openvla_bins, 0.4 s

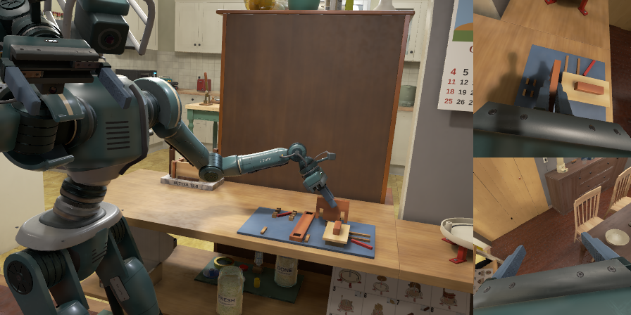R -199 -73 517, 61 65 -46, -69 15 -71, 110. L 323 152 1351, 57 82 -3, -33 19 -93, 11. Base. Camera 1324, 5 -97 -22

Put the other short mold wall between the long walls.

128 128 128 128 128 128 255 83 93 146 129 112 124 1 128 128 128
